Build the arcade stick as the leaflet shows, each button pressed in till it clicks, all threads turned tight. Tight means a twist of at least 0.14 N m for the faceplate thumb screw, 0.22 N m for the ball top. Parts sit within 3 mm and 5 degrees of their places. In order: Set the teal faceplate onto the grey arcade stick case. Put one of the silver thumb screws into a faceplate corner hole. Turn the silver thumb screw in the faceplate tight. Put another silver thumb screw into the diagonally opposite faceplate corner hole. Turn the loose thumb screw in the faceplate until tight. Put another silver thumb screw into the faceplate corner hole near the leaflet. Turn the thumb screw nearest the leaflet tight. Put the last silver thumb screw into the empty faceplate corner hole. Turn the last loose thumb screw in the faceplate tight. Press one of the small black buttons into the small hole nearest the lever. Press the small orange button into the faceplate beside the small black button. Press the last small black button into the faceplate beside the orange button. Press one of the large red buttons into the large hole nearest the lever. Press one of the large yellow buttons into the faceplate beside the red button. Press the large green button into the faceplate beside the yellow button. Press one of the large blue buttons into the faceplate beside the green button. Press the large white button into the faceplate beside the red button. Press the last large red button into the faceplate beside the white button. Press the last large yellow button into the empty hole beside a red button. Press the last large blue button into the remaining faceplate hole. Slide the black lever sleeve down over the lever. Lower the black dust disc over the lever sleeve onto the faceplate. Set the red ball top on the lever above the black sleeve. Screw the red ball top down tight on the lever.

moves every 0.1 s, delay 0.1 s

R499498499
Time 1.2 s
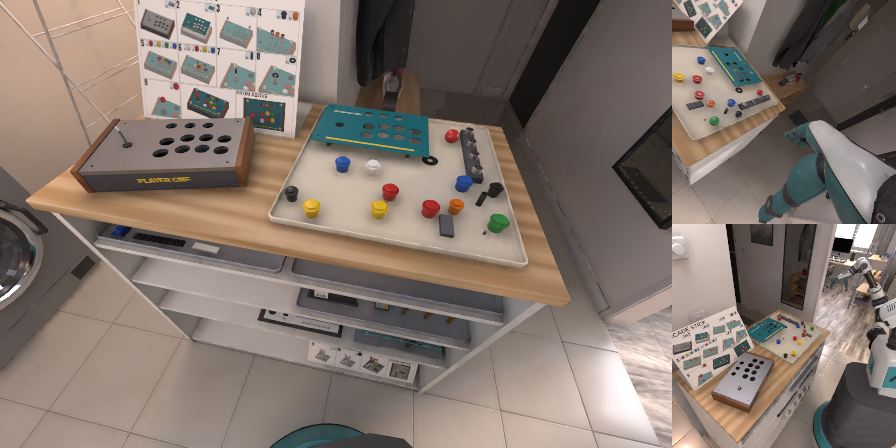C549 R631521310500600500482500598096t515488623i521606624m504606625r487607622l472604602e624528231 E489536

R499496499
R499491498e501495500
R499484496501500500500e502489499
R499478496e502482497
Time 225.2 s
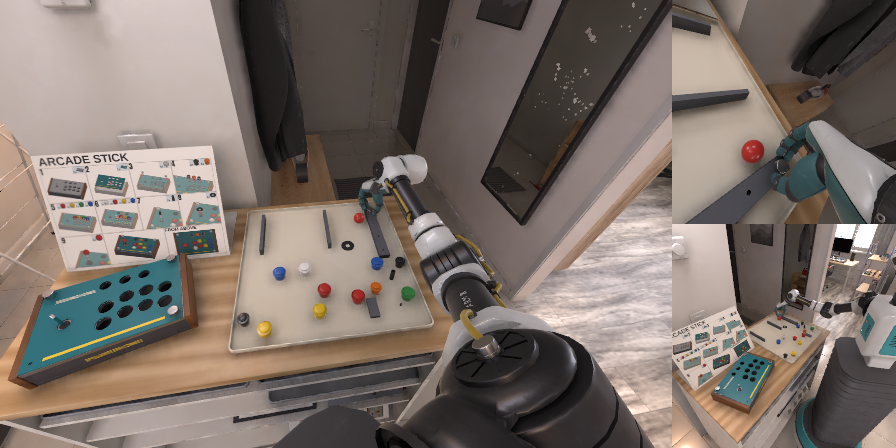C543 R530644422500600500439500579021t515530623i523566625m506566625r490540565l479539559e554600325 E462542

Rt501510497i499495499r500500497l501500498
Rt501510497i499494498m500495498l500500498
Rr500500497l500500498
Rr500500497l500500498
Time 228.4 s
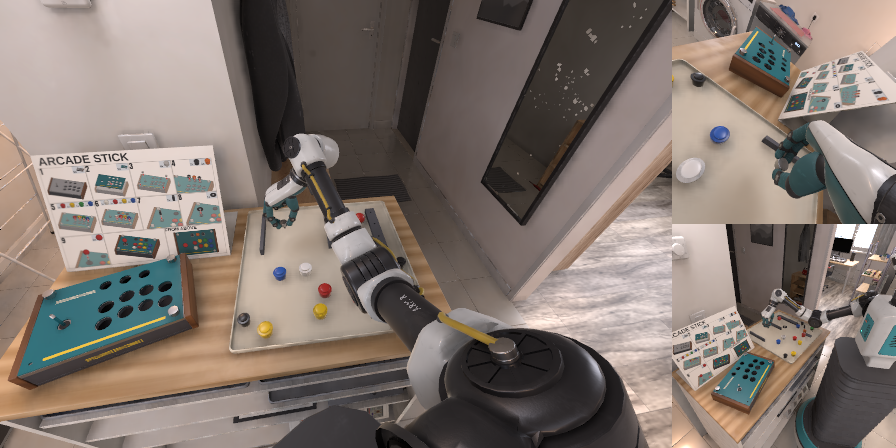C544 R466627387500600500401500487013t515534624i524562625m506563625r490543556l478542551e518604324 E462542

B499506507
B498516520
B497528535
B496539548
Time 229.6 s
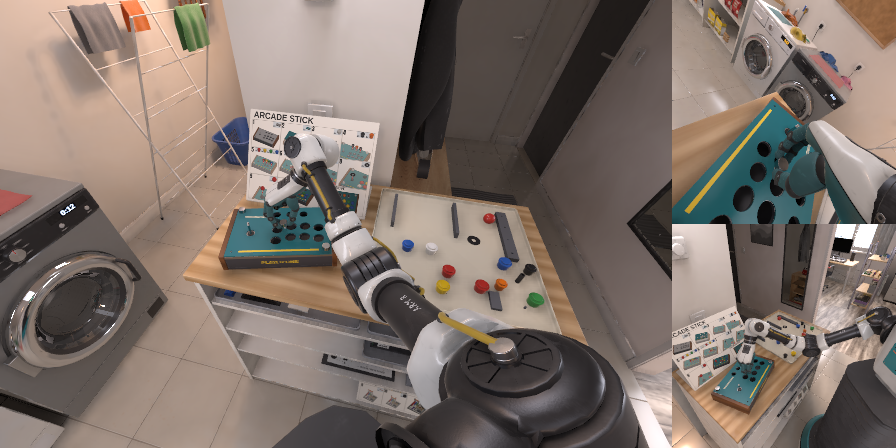C543 R467627388500600500401500487013t515534624i524562625m506563625r490543556l478542551e519604324 E462542

B496531539
R502499500500500501500 B498519524
hold
hold
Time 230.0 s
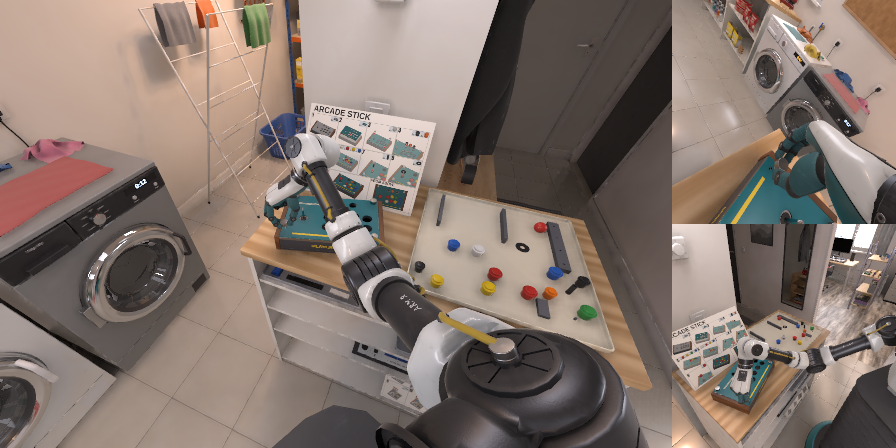C543 R467627388501600500401501487013t515534624i524562625m506563625r490543556l478542551e520603325 E462542

hold
Rt500509497m501493497
hold
hold
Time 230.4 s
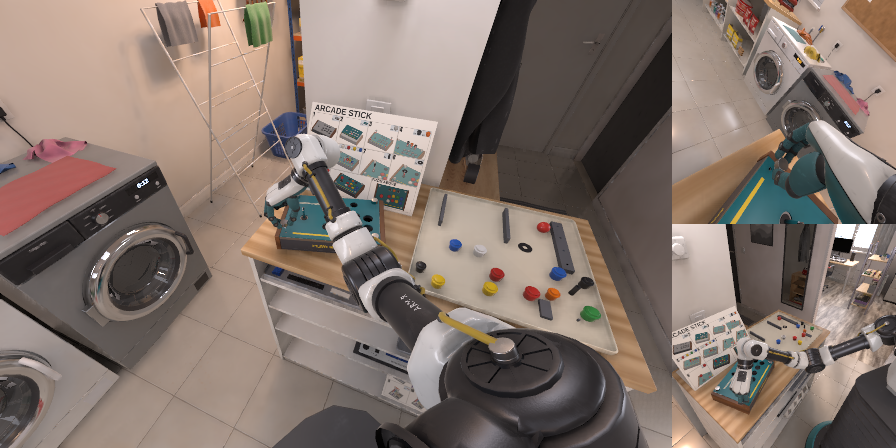C544 R467627388500600500401500487013t515534624i524562625m506563625r490543556l478542551e517603324 E462542

hold
hold
hold
R500498499
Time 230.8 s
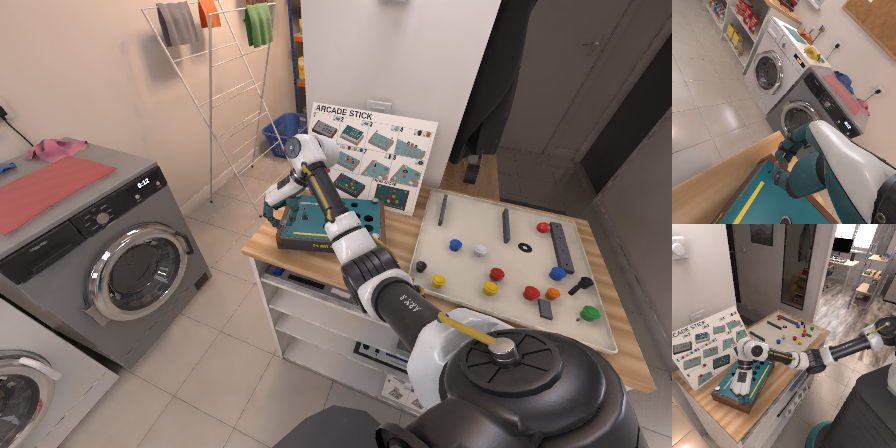C543 R466627388500600500401500487013t516533624i524561625m507563625r490543556l478542551e518604324 E462542

hold
R500499498
R503501498
R505504498
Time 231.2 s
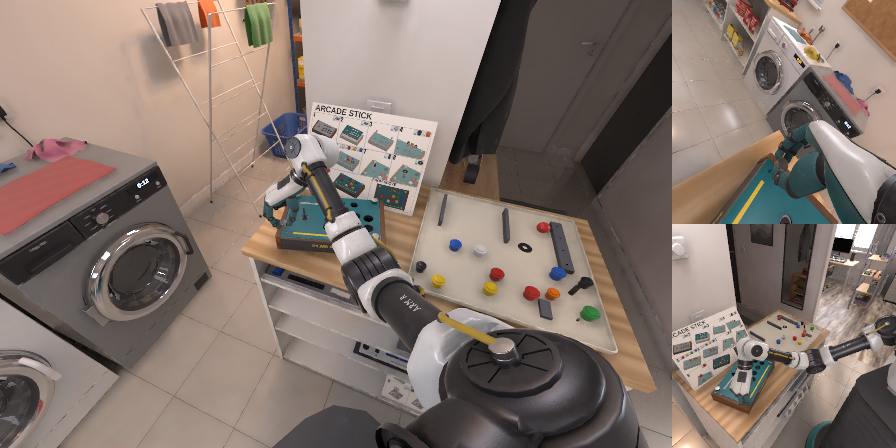C543 R466627388500600500401500487013t516533624i524561625m507563625r490543556l478542551e518604324 E462542

hold
hold
hold
R499502499
R499506499t501510498
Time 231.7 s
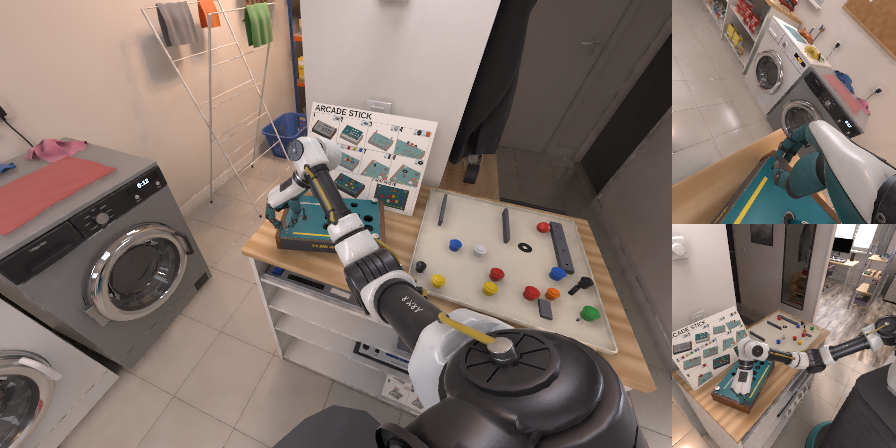C544 R468629388500600500401500487013t516533624i524561625m507563625r490543556l478542551e519604324 E462542

R499507499
R500505498
hold
hold
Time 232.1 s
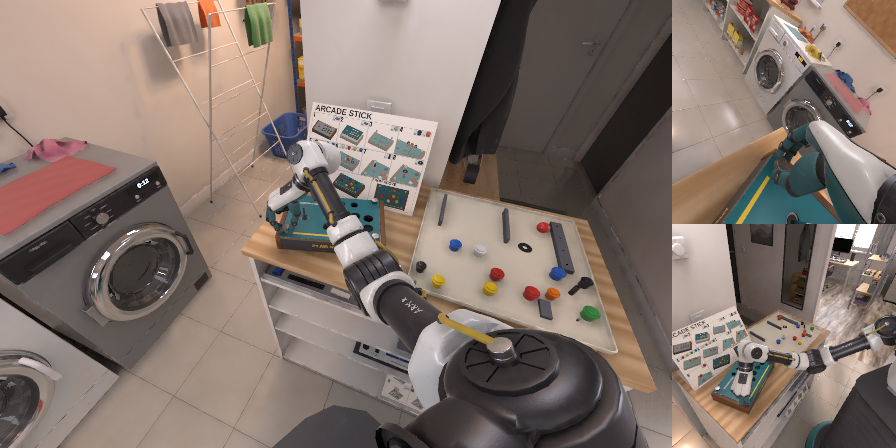C544 R467631388500600500401500487013t516534624i524562625m507563625r490543556l478542551e519605323 E462542

hold
hold
R500500499t500511496i499498500
R500501500t500512496
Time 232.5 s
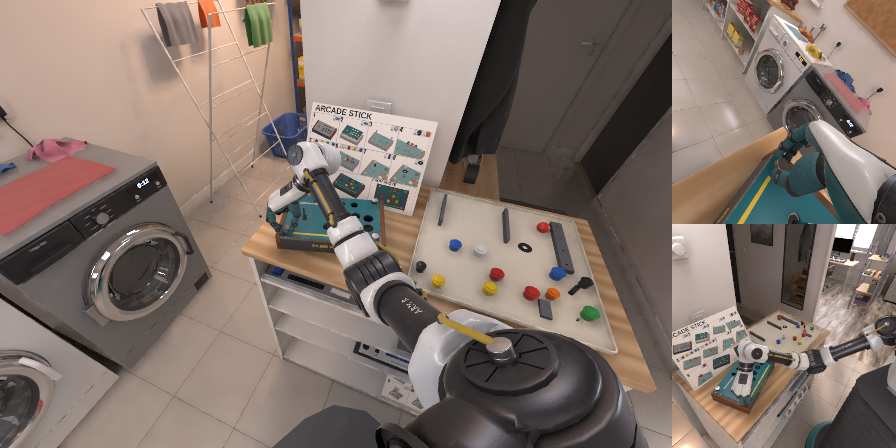C543 R467632388500600500401500487013t517534625i524562625m507563625r490543556l478542551e519605323 E462542

R500502500i499497499m499493497
R500502500500503500500t500511496m499492497
R499501499500520499500t499512496i499496499
R499500499500539499500t499514495i499495499
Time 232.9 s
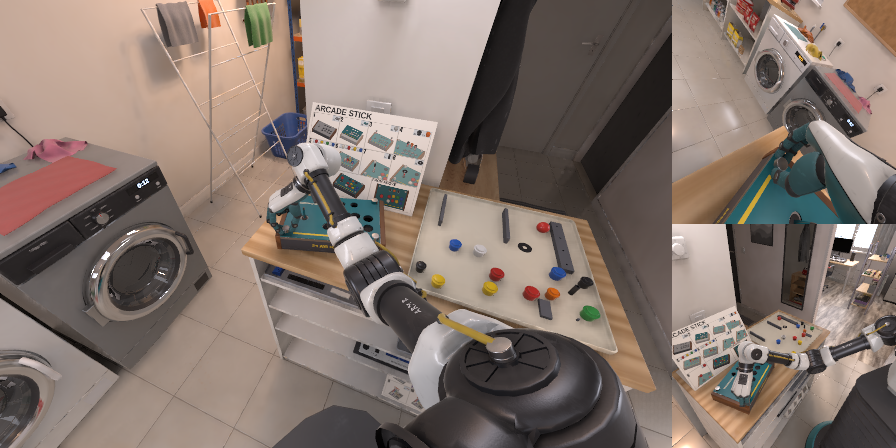C543 R467633388500600500401500488013t518534624i524562625m507562624r490543556l478542551e519605323 E462542

R499499498500551500500t499516494m499492497
R499499498501554500500t499517494i499494498
R499499499501555500500
R499499499501555500500
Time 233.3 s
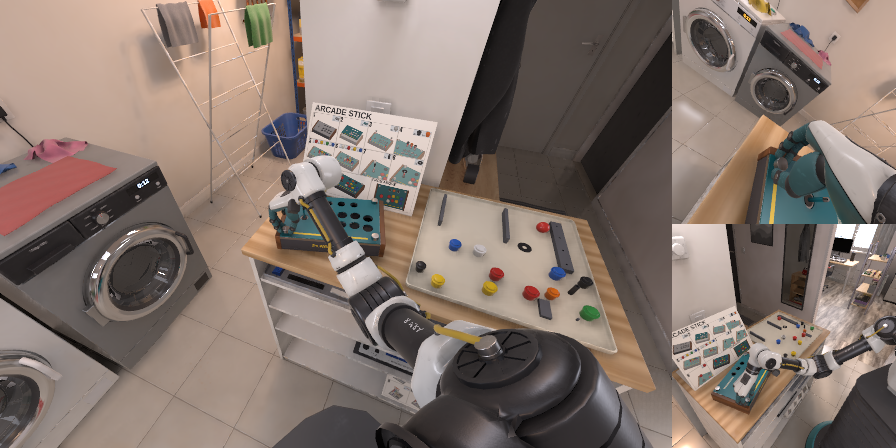C543 R467633388500600499411500545012t517534624i524562625m506561624r490543556l478542551e521616314 E462542

R499499499501555500500
R499499499501554499500
R499499499500554499500
R499499500500554499500
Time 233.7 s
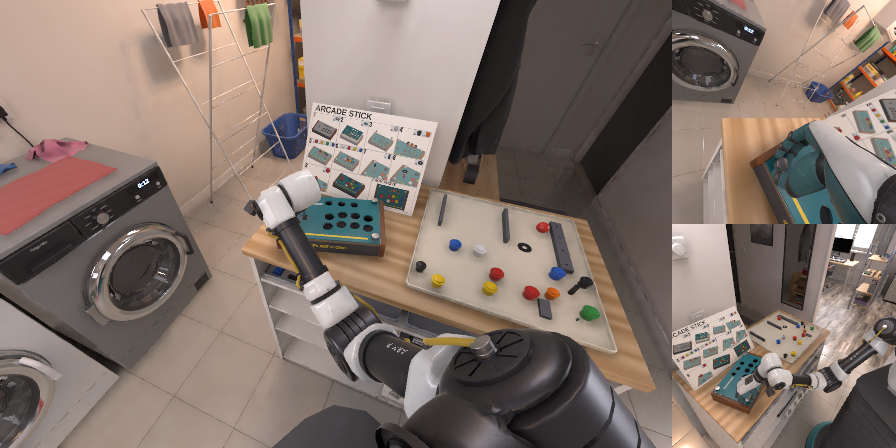C543 R467633388499600500464500593012t516534624i524561625m506561624r490543556l478542551e509621302 E462542

R499499500500555499500
R499499500501555498500
R499498500501554499500
R499498500501551499500
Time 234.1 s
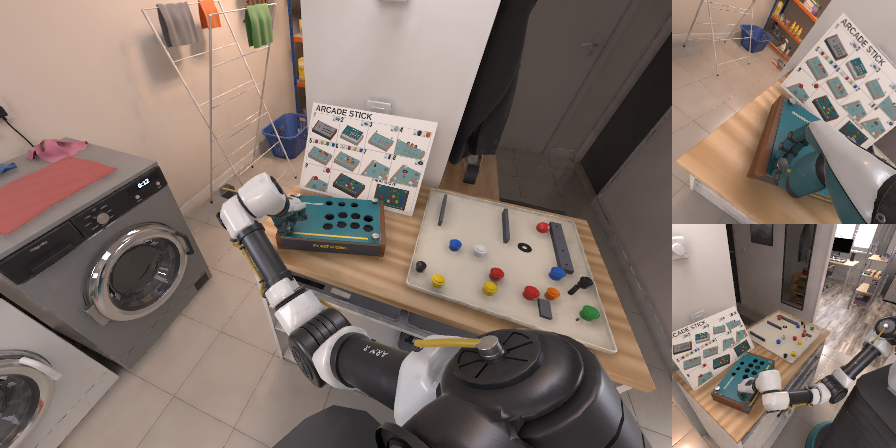C543 R467633388499600499535501594012t516534624i524561625m506561624r490543556l478542551e495615300 E462542

R500498499500534499500
R500498499500515499500
hold
hold
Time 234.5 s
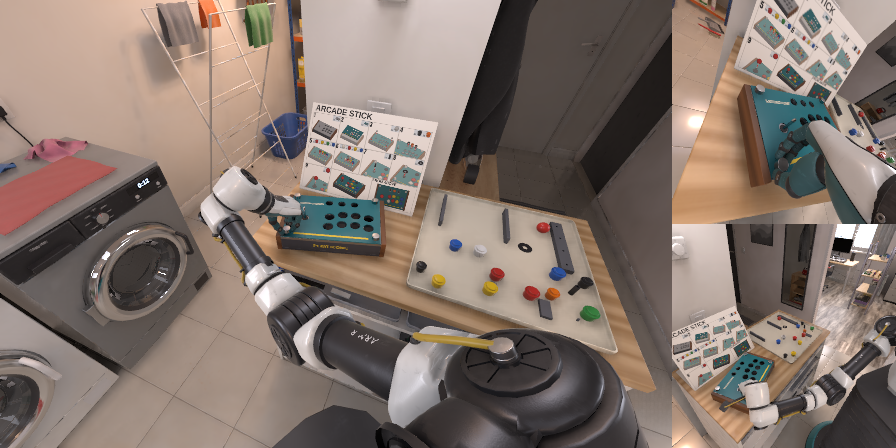C543 R467633388500600500574500567012t515534624i524561625m506562624r490543556l478542551e488607305 E462542

R500497499500499500500t501513496i499497499m500494498
R500496499500494500500t500504499i500499500m500498499
R500496498500476500500t500499500i500501500m500501500
R500497498500458500500t500497500i500503500m500503500
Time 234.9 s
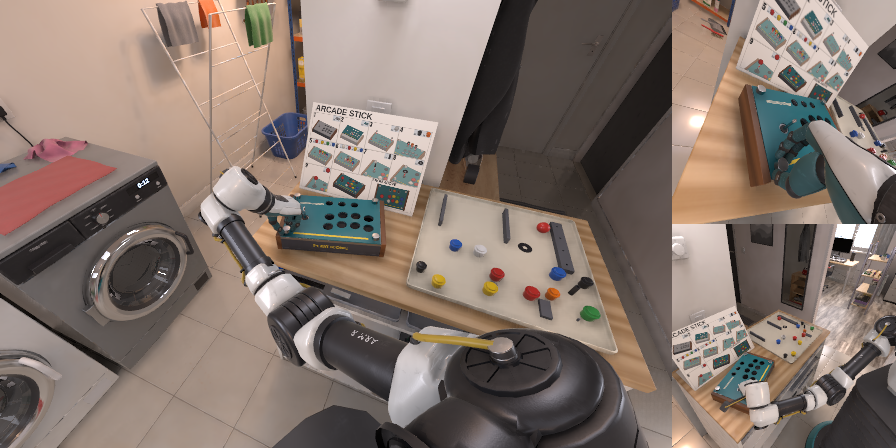C543 R467633388500600499570500571014t515533624i524562625m505562625r490543556l478542551e488607304 E462542

R501497498500448500500t500496500i500505500m500505500
R501498498500445501500
R501498499500445501500t500496500i500502500m500502500r500499501l500499501
R501499499500445500500t500497500i500501500r500499502
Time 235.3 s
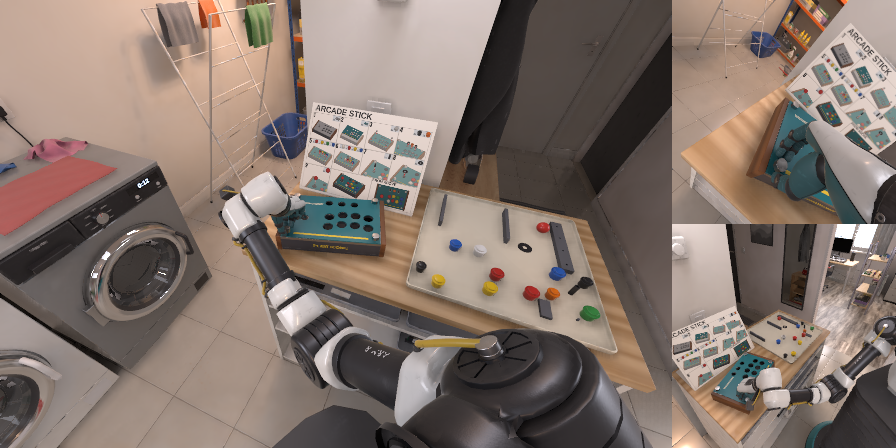C543 R467633388500600499509501600022t515529624i524567625m505567625r490543556l478542551e497617300 E462542

R501499499500445500500m501500500r500498506l501498505
R501499499500444501500r500499504l501499503
R500498499500444501500t500499500i500501500r500498507l501498506
R500498499500445501500m500501501r500499505
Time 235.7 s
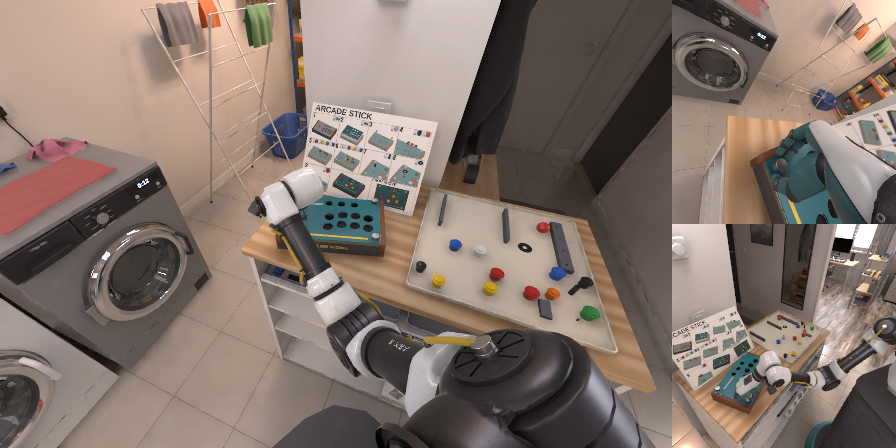C543 R467633388501600500439500579025t515527624i524567625m506567625r490541561l478540555e512620305 E462542

R500498499499445501500l500499504
R501498499498444501500t500505500i500496500m500496500r500500502
R501498499499445501500m500495500
R501498499499449501500m500495500
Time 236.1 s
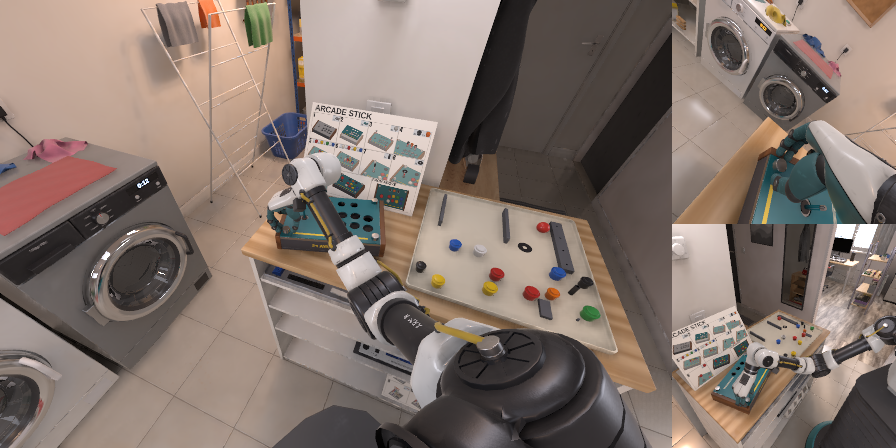C543 R467633388501600500401501516023t515528624i524566625m506566625r490540565l478539559e521613317 E462542

R500498499499468501500t500504500i500496500m500495500
R499497498499492500500t500504500i500496500
R500498497500521499500t500499500i500496500
R501498497500541499500t501506498i500499499m500498499
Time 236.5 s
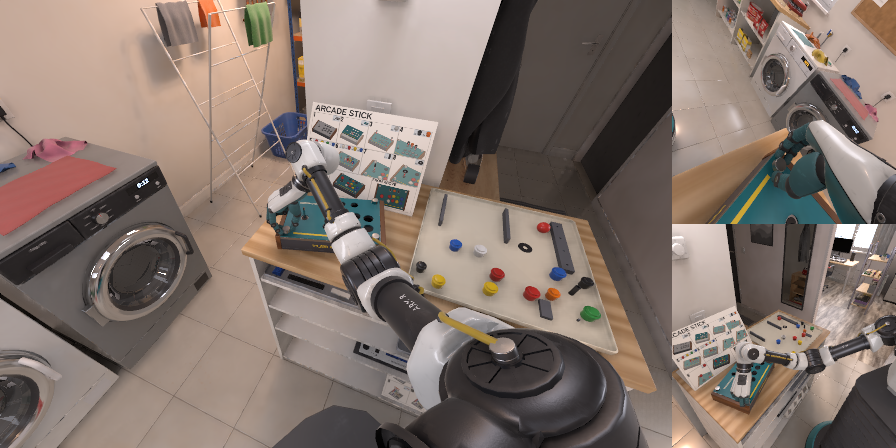C544 R467633388500600500401500483015t515531625i524562625m506561625r490540566l478539559e518603324 E462542

R501499497501552500500t502513496i499497499m500495498r500500497l501501498
R500498498501555500500t503518494i499495498m499492496
R499498498501556500500t502515495i499494498r500500497l501501497
R498498498500556500500t502515495i499492497m499490495r500500497
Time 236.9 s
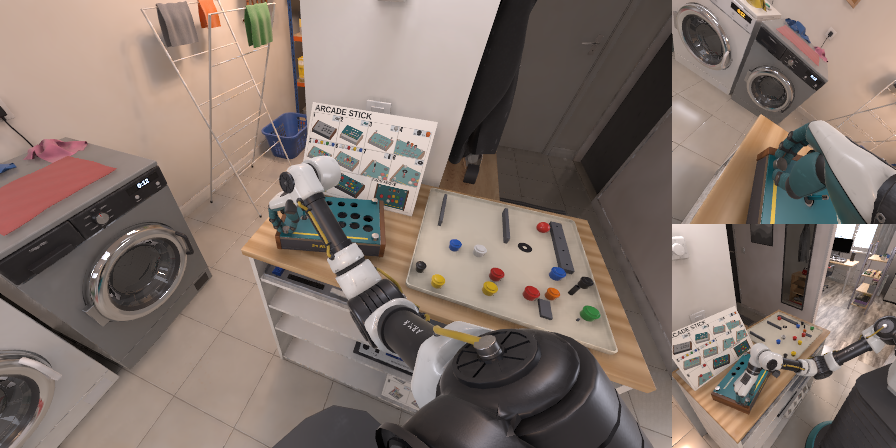C543 R467633388500600499413501549013t515534624i524562625m506561625r490540563l479540557e521615314 E462542

R498498499501555500500m500491496r500500497l500500498
R498498499501555499500l500500498
R498498499501555499500i498494498r500500497l500500498
R498498499500555499500
